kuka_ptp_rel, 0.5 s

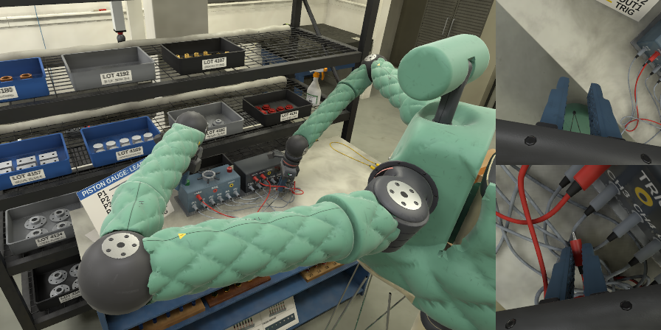R joints 97 52 -125 130 -120 55 -130, 581 -180 47, 19 15 -97, 62 -79 1, 11. L joints 109 65 -104 128 -97 83 -107, 654 305 310, 25 4 -97, 18 -98 0, 23. Torso joints 788. Camera -20 901 957, 49 -68 -55, -80 -60 3

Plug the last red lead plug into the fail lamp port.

R: PTP_REL {A1 2.63, A2 3.01, A3 3.40, A4 4.68, A5 0.81, A6 4.48, A7 9.01}
R: GRIP(0.0)
L: PTP_REL {A1 0.02, A2 0.04, A3 0.01, A4 0.06, A5 0.00, A6 0.01, A7 0.02}
